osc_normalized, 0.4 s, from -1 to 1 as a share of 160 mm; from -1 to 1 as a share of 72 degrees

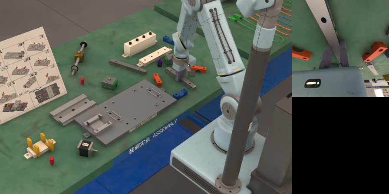R 455 -132 15, 0 0 -100, 9 100 0, 20. Base. Camera -554 1141 1217, 53 -56 -63, -70 -71 4

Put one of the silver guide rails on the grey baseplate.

[0.000, 0.000, 0.014, 0.000, 0.000, 0.000, 1.00, 0.000, 0.000, 0.000]
